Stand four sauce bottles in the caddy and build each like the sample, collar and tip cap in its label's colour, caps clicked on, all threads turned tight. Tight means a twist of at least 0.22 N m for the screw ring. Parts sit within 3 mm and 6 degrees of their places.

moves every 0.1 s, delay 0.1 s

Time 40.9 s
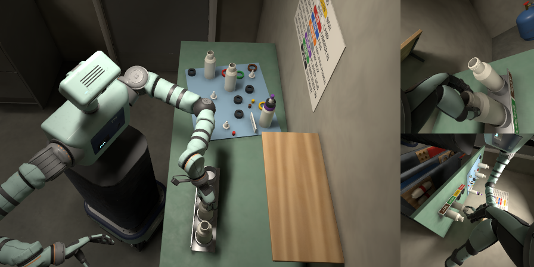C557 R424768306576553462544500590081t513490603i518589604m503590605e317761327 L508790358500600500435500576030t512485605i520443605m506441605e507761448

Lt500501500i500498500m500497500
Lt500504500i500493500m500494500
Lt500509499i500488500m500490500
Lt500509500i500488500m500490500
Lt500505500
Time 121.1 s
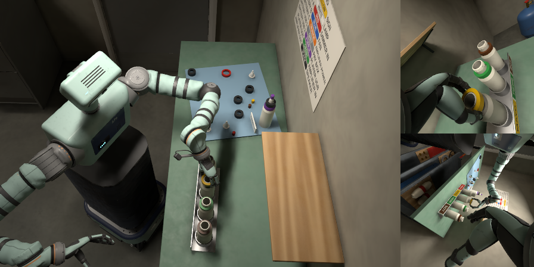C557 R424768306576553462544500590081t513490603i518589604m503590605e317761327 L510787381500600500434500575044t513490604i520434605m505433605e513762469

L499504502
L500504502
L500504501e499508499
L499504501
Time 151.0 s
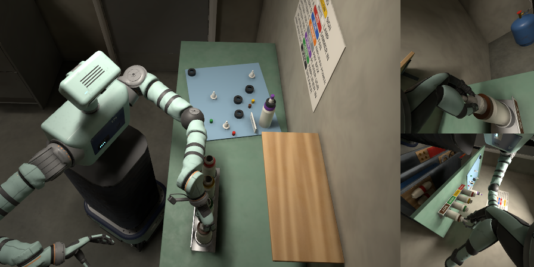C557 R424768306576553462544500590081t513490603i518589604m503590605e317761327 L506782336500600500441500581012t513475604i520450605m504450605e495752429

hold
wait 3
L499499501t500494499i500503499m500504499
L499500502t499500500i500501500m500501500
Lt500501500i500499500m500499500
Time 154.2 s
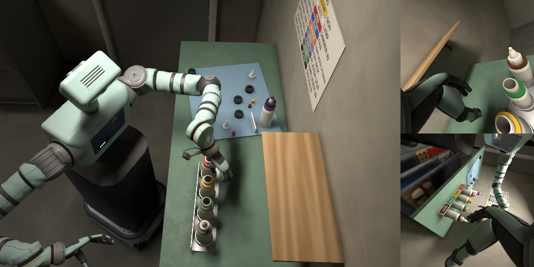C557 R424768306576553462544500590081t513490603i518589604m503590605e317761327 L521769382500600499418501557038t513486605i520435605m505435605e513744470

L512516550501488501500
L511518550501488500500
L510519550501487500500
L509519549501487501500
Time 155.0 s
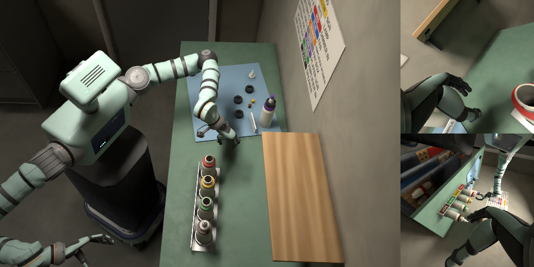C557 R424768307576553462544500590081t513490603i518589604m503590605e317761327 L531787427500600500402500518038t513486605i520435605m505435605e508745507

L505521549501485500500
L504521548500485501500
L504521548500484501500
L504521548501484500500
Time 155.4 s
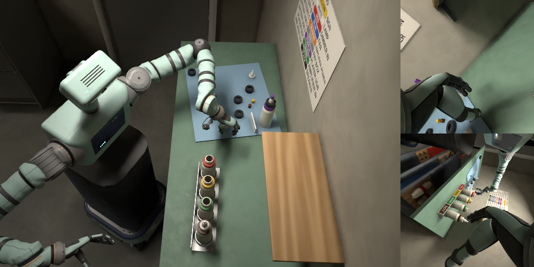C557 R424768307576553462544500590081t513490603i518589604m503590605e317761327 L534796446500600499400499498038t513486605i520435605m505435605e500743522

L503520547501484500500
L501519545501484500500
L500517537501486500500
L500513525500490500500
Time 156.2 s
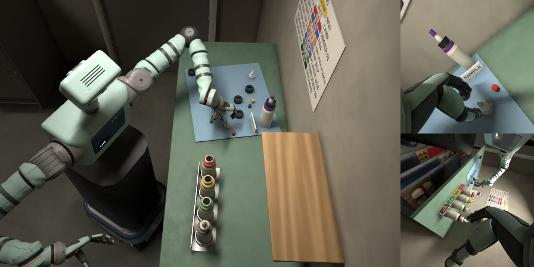C557 R424768307576553462544500590081t513490603i518589604m503590605e317761327 L535808471499600500406499467038t513486605i520435605m505435605e492740531

hold
hold
L499499500
L499499499
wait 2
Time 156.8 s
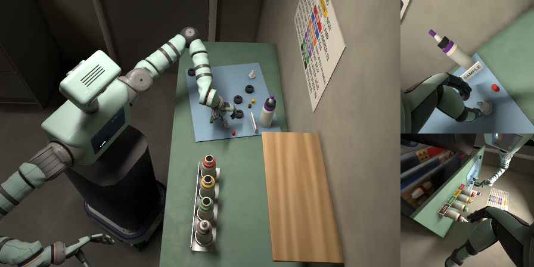C557 R424768307576553462544500590081t513490603i518589604m503590605e317761327 L535809471499600500406500467038t513486605i520435605m505435605e492740531

hold
L499506501
L499515501
L500521501
L500523501500499499500
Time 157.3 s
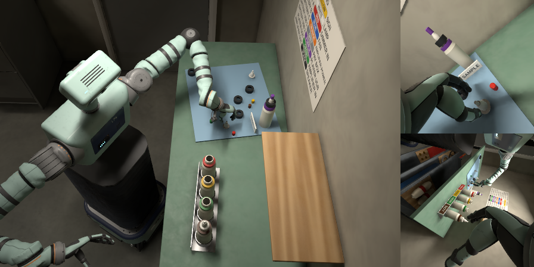C557 R424768307576553462544500590081t513490603i518589604m503590605e317761327 L535813471499600500406499467038t513486605i520435605m505435605e493743530

L499519501
L499513501
L499506501
hold
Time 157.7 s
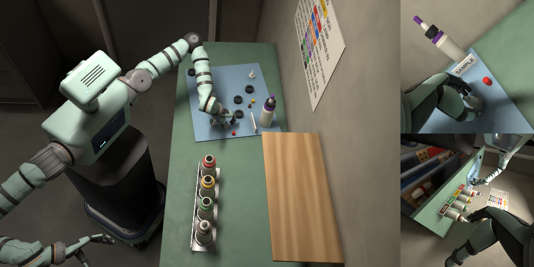C557 R424768307576553462544500590081t513490603i518589604m503590605e317761327 L535821471500600500406500466038t513486605i520435605m505435605e495747529

hold
Lt500495500i500505500m500505500
hold
Lt500495500i500505500m500505500
Lt500495500i500504500m500505500
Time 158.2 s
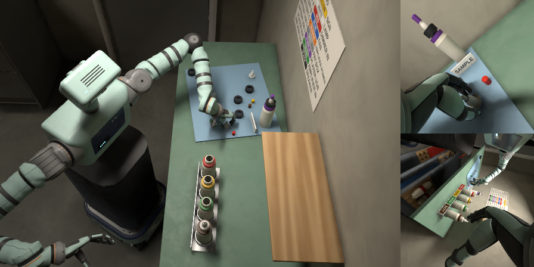C557 R424768307576553462544500590081t513490603i518589604m503590605e317761327 L535821471500600500406500466030t513482605i520440605m505440605e495747529

Lt500495500i500504500m500505500
Lt500495500i500504500m500505500
Lt500495500i500504500m500505500
Lt500495500i500504500m500505500
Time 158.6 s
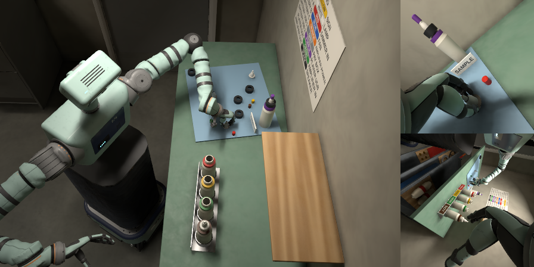C557 R424768307576553462544500590081t513490603i518589604m503590605e317761327 L535821471500600500406500466019t513477605i520444605m505445605e495747529

Lt499495500i500505500m500505500
Lt499500500i500505500m500500499
Lt500497499i500501500m500501499
Lt501491497i500501499m500504498
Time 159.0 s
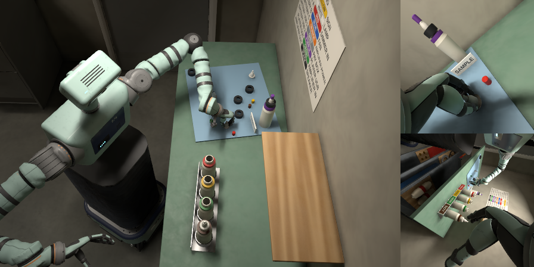C557 R424768307576553462544500590081t513490603i518589604m503590605e317761327 L535821471500600500406500466015t513476605i520448606m505447605e495747529

Lt501486496i499503498m500506498
Lt501488496
Lt501490497
Li499505499
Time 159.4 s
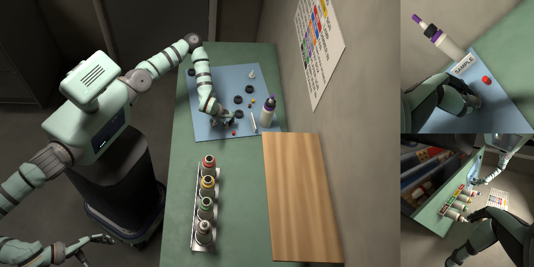C557 R424768307576553462544500590081t513490603i518589604m503590605e317761327 L535821471500600500406500466013t513473604i520447605m506447605e495747529

L499494499500501500500
L499485495500502500500
L499477485500504500500
L498473472500507500500
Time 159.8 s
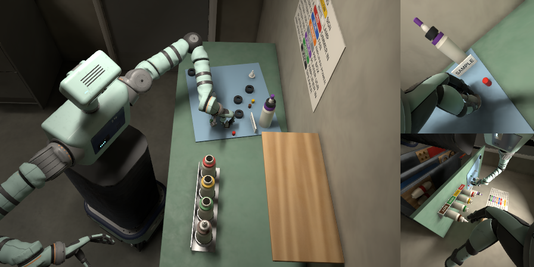C557 R424768307576553462544500590081t513490603i518589604m503590605e317761327 L535817469500600500405500469013t514473604i520448605m506447605e495746529

L498471464500509500500
L499469460500510500500
L498469459499510500500
L497469459499510500500
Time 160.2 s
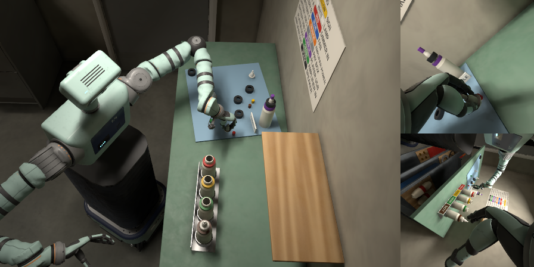C557 R425768307576553462545500590081t513490603i518589604m503590605e317761327 L535803450500600500401500484013t514473604i520448605m506448605e502747520

L496471459500511500500
L496472458500512500500
L494473457499512500500t500489497m499507498
L493474456499512500500m499506498
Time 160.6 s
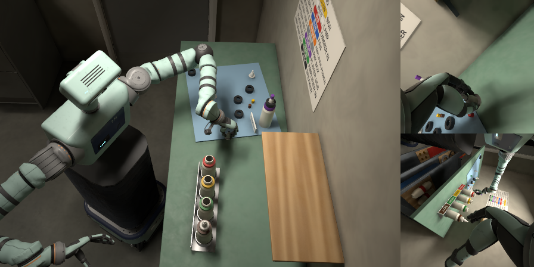C557 R424768307576553462545500590081t513490603i518589604m503590605e317761327 L533792434500600500400500499013t514473604i520448605m506448605e509747507

L492475456500513500500t500488496i499506498m499507497
L491477456500513500500t500487496m500507497
L489479455499513500500t500486496i499507498
L487481455499514500500i499506498m500507497
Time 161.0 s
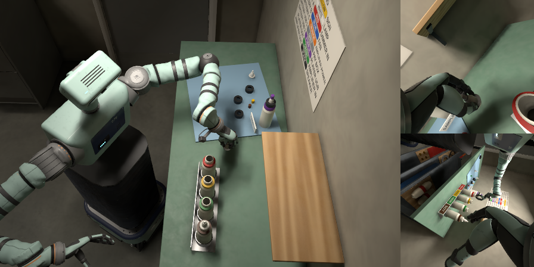C557 R424768306576553462545500590081t513490603i518589604m503590605e317761327 L529782413500600501402499519013t514473604i520448605m505448605e513746490

L486482455499515499500
L485485455499515499500
L484487454499516500500
L483489454499516500500
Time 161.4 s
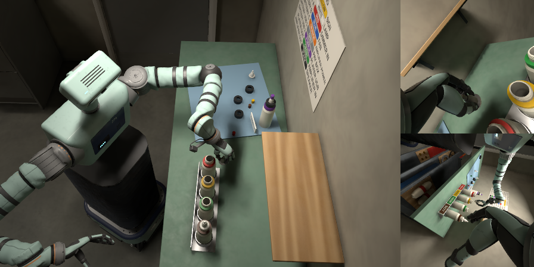C557 R424768306576553462545500590081t513490603i518589604m503590605e317761327 L523775392500600501409500541012t513473605i520448605m505448605e514745472

L481493455499516500500
L480496455499517500500
L480500457498517500500
L480503460498516500500
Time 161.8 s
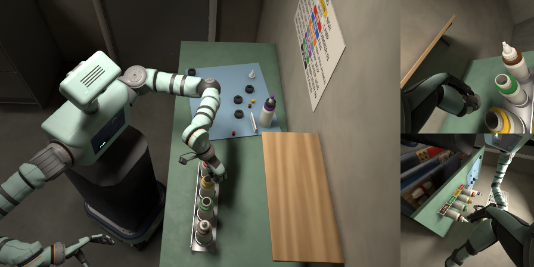C557 R424768306576553462545500590081t513490603i518589604m503590605e317761327 L514773371500600501422499562012t513473605i520448605m505448605e510748455

L483507469499514499500
L489510481499510499500
L494508492498506500500
L498503499t500488497m500506498
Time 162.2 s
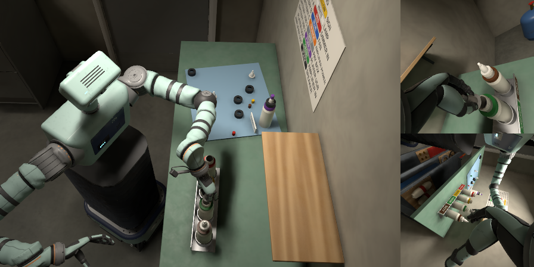C557 R424768306576553462545500590081t513490603i518589604m503590605e317761327 L507777359500600500435500576012t513473605i520448605m505448605e507752448

Lt499490497i499504499m500505498
hold
hold
Lt500490497
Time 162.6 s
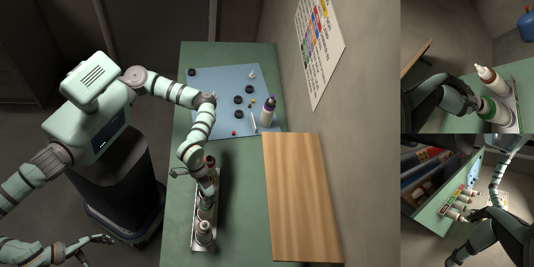C557 R424768306576553462544500590081t513490603i518589604m503590605e317761327 L507777359500600500435500576013t513473605i520448605m505448605e508752448

hold
L500498503
hold
hold
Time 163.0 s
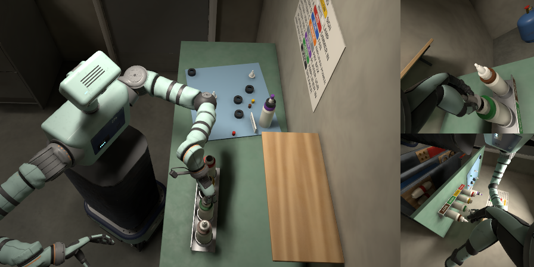C557 R424768306576553462544500590081t513490603i518589604m503590605e317761327 L508777359500600500435500576013t513473605i520448605m505448605e508752448

hold
L500499501
L500500501
L500502502
L500503502
L500503502
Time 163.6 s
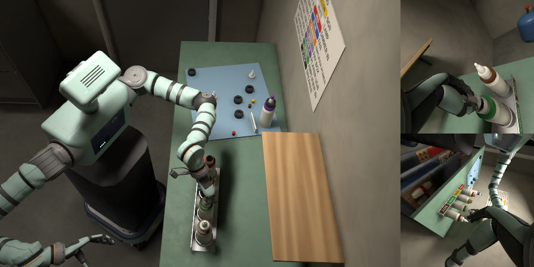C557 R424768306576553462544500590081t513490603i518589604m503590605e317761327 L508778359500600500435500576013t513473605i520448605m505448605e508753448

L500504501
L500504501
L499504502
L499503502
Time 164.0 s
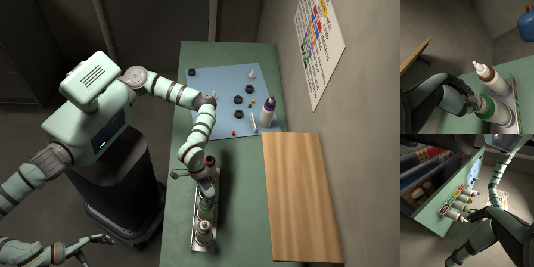C557 R424768306576553462544500590081t513490603i518589604m503590605e317761327 L508780359500600500435500576013t513473605i520448605m505448605e508755448

L500502502
L499502501
L499501501
Lt501489497i499505498m500506498
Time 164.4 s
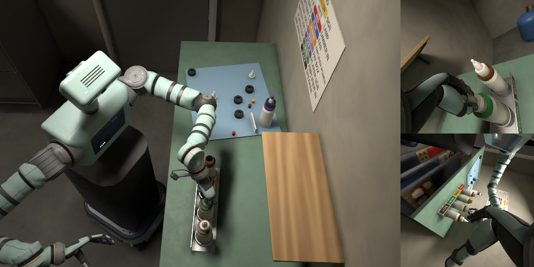C557 R424768307576553462544500590081t513490603i518589604m503590605e317761327 L508782359500600500435500576013t513474605i520448605m505448605e508755449

Lt501487496i499506498m500507498
Lt501486496
hold
L500499501m500507497
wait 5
L500498501
hold
hold
L499499502
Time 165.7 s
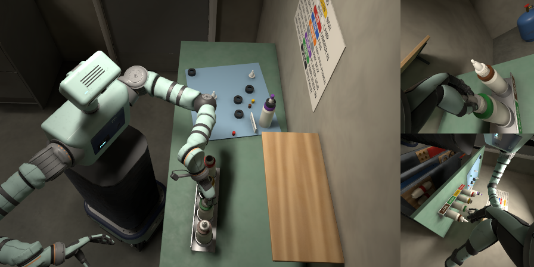C557 R424768306576553462544500590081t513490603i518589604m503590605e317761327 L508782359500600500435500576013t513474605i520448605m506448605e508755448

Lt501489496i500505498m500506498
L499500502t500496499i500502499m500502499
L499501502t500501500i500499500m500499500
Lt500501500i499498500
Lt500502500i499498500m500498500
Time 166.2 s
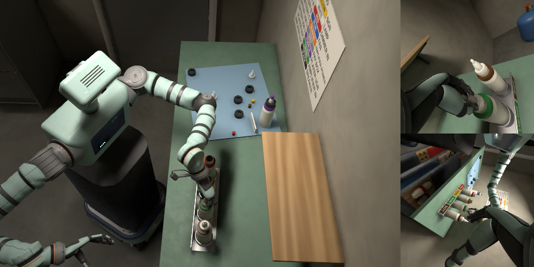C557 R424768306576553462544500590081t513490603i518589604m503590605e317761327 L508782359500600500435500576016t513476605i520447605m506447605e508755449

Lt500502500i500498500m500498500
Lt500506500i500495500m500495500
Lt500510500i500490501m500489500
Lm500487500
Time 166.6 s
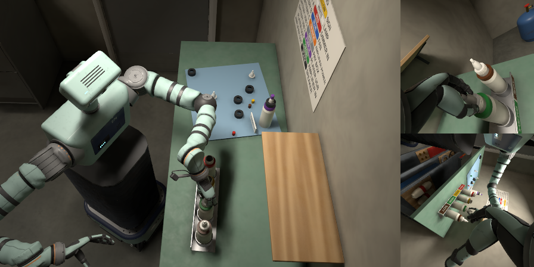C557 R424768306576553462544500590081t513490603i518589604m503590605e317761327 L508782359500600500435500576027t513481605i520441605m506441605e508755449

Li500494500m500492500
Lm500498500
Lm500502500
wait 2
L500497502
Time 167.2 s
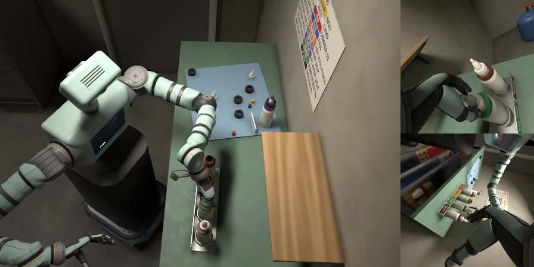C557 R424768306576553462544500590081t513490603i518589604m503590605e317761327 L508782359500600500435500576038t513486605i520435605m506435605e508755449

L500488501500501500500
L500477502501503500500
L500471511501506500500
L501471521500511500500
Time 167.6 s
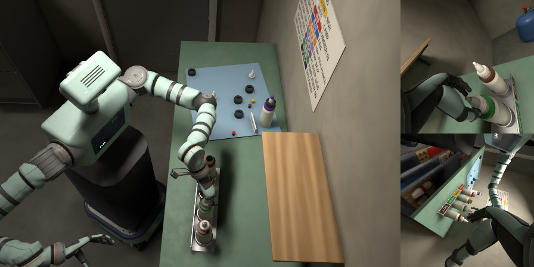C557 R424768306576553462544500590081t513490603i518589604m503590605e317761327 L508774361500600501439500579038t513486605i520435605m506436605e508751450

L504477536500514500500
L505484549500515501500
L505491555500514501500
L505497556500513501500
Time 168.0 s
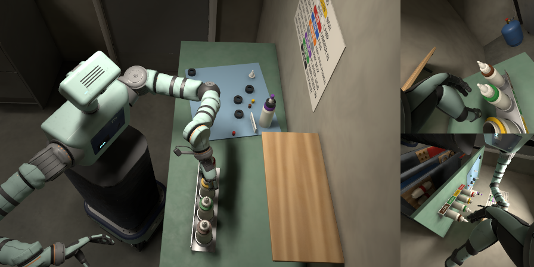C557 R424768307576553462544500590081t513490603i518589604m503590605e317761327 L510767376500600500456500590038t513486605i520435605m506436605e513751469

L505502555501512501500e502513552
L505506555501511500500
L505509555501510500500
L504512555501508501500
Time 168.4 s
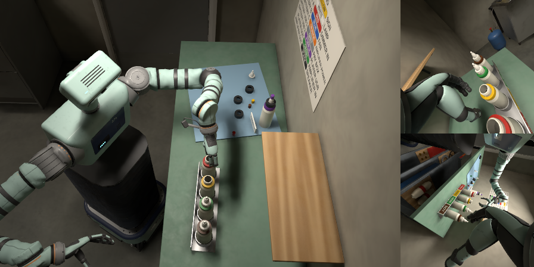C557 R424768306576553462544500590081t513490603i518589604m503590605e317761327 L512769400501600499472501596038t513486605i520435605m506436605e513756493

L504514555501506501500
L504516554501505501500e479508552
L504517553501504501500e474506552
L504518553502503501500e470501550
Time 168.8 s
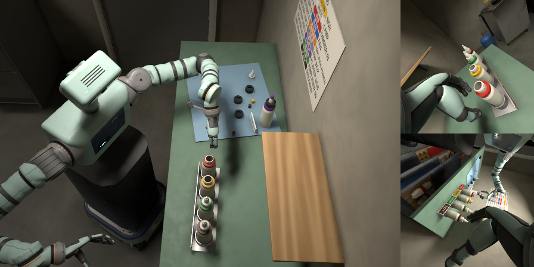C557 R424768307576553462544500590081t513490603i518589604m503590605e317761327 L514776423500600499481501598038t513486605i520435605m506436605e503759518

L504519553e466498548
L503521552e463497544
L503521552501499500500e462504538
L503521552501497500500e463517531
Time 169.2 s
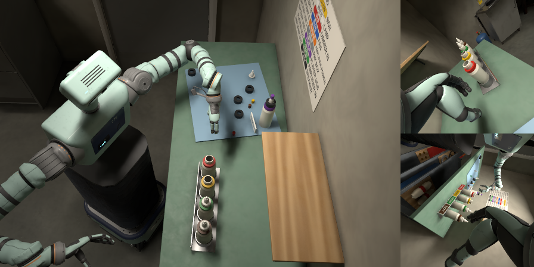C557 R424768307576553462544500590081t513490603i518589604m503590605e317761327 L517784446500600500483500598038t513486605i520435605m506436605e487760537

L503521551501496500500e463527526
L503520552501494500500e462529521
L503520553502493500500e461528518
L502520553502492501500
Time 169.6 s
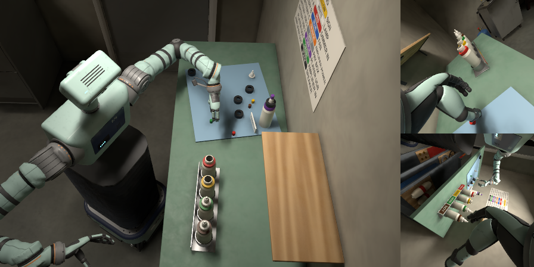C557 R424768307576553462544500590081t513490603i518589604m503590605e317760327 L518794468500600499476501597038t513486605i520435605m506436605e470773547

L502519553502490501500
L502517553502489500500
L502515553501487500500
L502514554501486500500
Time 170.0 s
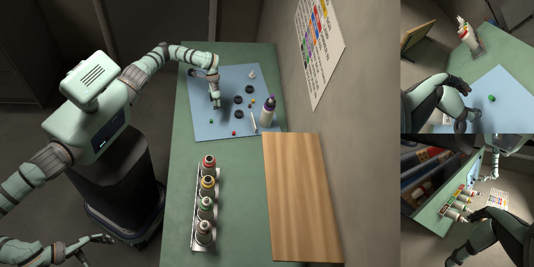C557 R424768307576553462544500590081t513490603i518589604m503590605e317760327 L520802491500600499461501592038t513486605i520435605m506436605e454781552

L502512553501486500500e472511502
L502509550501485500500e476509501
L501506539501487500500e484506500
L500505526502491500500
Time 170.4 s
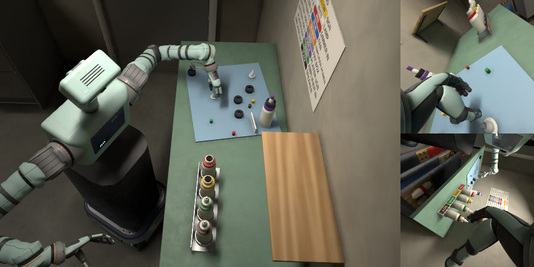C557 R424768307576553462544500590081t513490603i518589604m503590605e317760327 L521807515500600499441501581038t513486605i520435605m506436605e443786552

L500503514
hold
hold
hold
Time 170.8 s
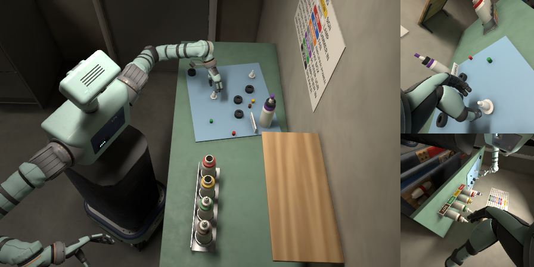C557 R424768307576553462544500590081t513490603i518589604m503590605e317760327 L522808518500600501438500579038t513486605i520435605m506436605e442786553

hold
hold
L499498500
L499498499
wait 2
L499507500499499500500
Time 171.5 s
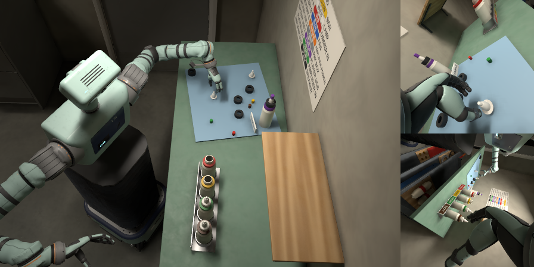C557 R424768307576553462544500590081t513490603i518589604m503590605e317760327 L522808518500600501438499579038t513486605i520435605m506436605e442786553

L499516500
L499521500
L499523500
L499519500
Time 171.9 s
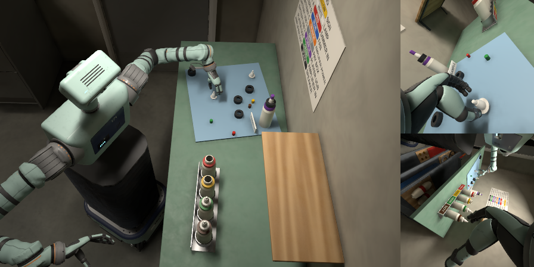C557 R424768307576553462544500590081t513490603i518589604m503590605e317760327 L521818517500600500437500578038t513486605i520435605m506436605e440791550

L499513500
L499506500
hold
hold
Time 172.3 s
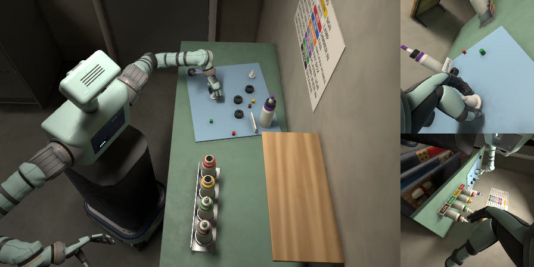C557 R424768307576553462544500590081t513490603i518589604m503590605e317760327 L521821517500600500437500578038t513486605i520435605m506436605e439794549

Lt500496500i500502500m500503500
Lt500494500i500504500m500505500
Li500504500m500505500
Lt500494499i500504500m500505500
Lt500495499i500504500m500505500
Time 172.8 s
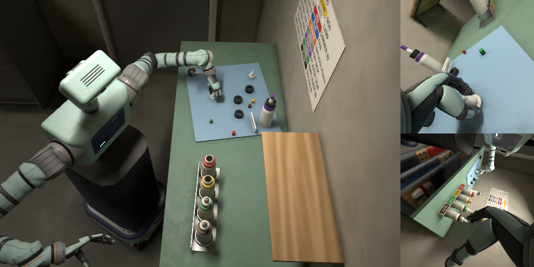C557 R424768307576553462544500590081t513490603i518589604m503590605e317760327 L521821517500600500437500578027t513480605i520440605m506441605e439794549

Lt499495500i500504500m500505500
Li500504500m500505500
Lt500497500i500504500m500505500
Lt500496500i500504500m500505500
